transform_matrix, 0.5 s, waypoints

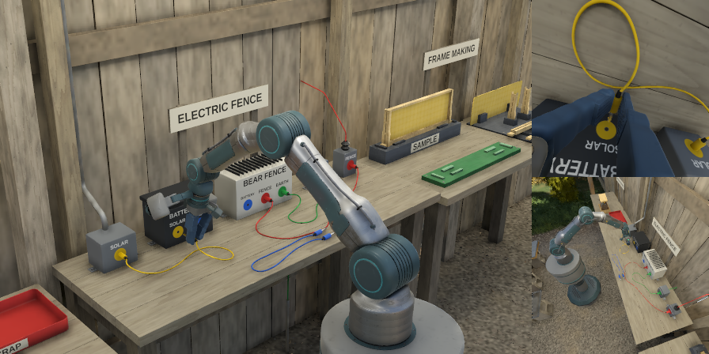R 701 -230 53, 21 -2 -98, 34 94 6, 11. Base. Camera -341 1415 1111, 40 -83 -40, -90 -43 0
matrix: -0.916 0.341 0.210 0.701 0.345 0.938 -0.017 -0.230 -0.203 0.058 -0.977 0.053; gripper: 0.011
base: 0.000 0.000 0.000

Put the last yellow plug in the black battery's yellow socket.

matrix: -0.905 0.367 0.213 0.706 0.369 0.929 -0.033 -0.229 -0.210 0.048 -0.977 0.050; gripper: 0.006
